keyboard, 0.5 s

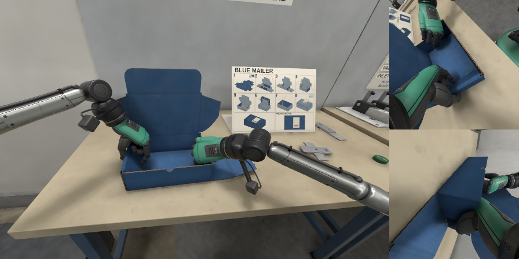R 40 354 400, -8 63 77, -98 9 -18, 0, tips 13 40 123, 17 51 125, 6 45 62, -10 43 56, -22 42 51. L -175 340 345, -25 97 -5, -95 -26 -20, 15, tips 15 -29 125, 15 -75 126, 6 -44 74, -10 -40 66, -21 -39 60. Base. Camera 378, 3 53 85, 100 -5 0

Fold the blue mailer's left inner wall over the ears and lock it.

R> a1 r7 w1 L> a5 f4 s1 k1 j5 x15 thumb 1 -10 -4 index 1 13 -2 middle 0 0 -5 ring 0 0 -4 little 0 0 -3
